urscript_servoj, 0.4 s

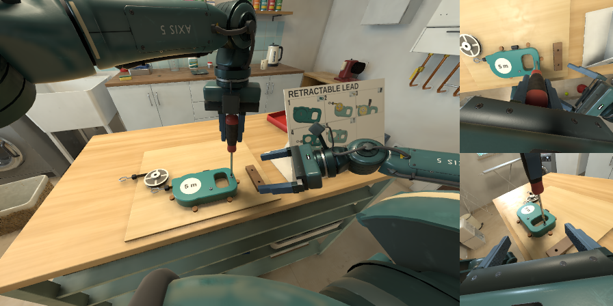R joints 72 108 -85 141 -35 24 -68, 338 -225 107, 51 77 -39, 83 -56 -1, 110. L joints 122 -17 -99 57 -55 92 45, 406 -160 192, 0 0 -100, -46 -89 0, 29. Torso joints 304. Base. Camera 108 -33 394, 73 -30 -62, -38 -93 0
servoj([1.2501, 1.8851, -1.4917, 2.4557, -0.6102, 0.4165, -1.1882]) # right
rq_move(0) # right
servoj([2.1225, -0.2942, -1.7310, 1.0003, -0.9575, 1.6014, 0.7856]) # left
rq_move(188) # left
set_torso([0.304])
set_base([0.000, 0.000, 0.0000])

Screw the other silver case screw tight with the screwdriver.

servoj([1.2497, 1.8837, -1.4911, 2.4546, -0.6105, 0.4167, -1.1876]) # right
servoj([2.0403, -0.2872, -1.6252, 0.9964, -1.0891, 1.6630, -0.1173]) # left
rq_move(254) # left
set_base([0.000, 0.000, 0.0001])
